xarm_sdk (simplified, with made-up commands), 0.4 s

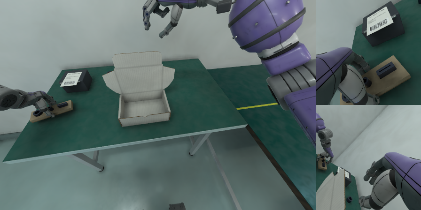R 596 -70 331, 31 41 -86, 24 84 49, 35, tips 15 22 124, 24 72 125, 6 72 125, -10 41 66. L 570 422 36, 0 0 -100, -95 -32 0, 51, tips 15 -13 124, 24 -79 126, 7 -79 125, -10 -41 58. Base. Camera 177 -12 458, 63 -10 -77, -16 -99 0
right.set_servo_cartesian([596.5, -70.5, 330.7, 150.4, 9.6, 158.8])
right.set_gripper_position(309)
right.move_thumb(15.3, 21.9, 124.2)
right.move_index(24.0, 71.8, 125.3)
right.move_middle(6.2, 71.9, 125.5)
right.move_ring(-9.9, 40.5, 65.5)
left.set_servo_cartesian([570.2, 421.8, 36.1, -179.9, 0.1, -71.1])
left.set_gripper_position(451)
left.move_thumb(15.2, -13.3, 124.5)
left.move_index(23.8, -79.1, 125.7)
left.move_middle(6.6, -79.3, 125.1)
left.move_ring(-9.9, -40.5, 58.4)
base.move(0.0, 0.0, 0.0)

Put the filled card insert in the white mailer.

right.set_servo_cartesian([596.2, -70.3, 330.7, 150.4, 9.6, 158.8])
right.set_gripper_position(314)
right.move_thumb(15.4, 21.8, 124.3)
right.move_index(24.0, 71.9, 125.3)
right.move_middle(6.2, 72.5, 125.4)
right.move_ring(-9.9, 40.7, 64.8)
left.set_servo_cartesian([562.7, 406.5, 55.8, -180.0, 0.1, -73.6])
left.set_gripper_position(321)
left.move_thumb(16.2, -31.6, 122.0)
left.move_index(22.9, -69.1, 124.6)
left.move_middle(6.4, -70.8, 123.3)
left.move_ring(-9.9, -41.3, 56.8)
base.move(0.2, 0.3, 0.0)
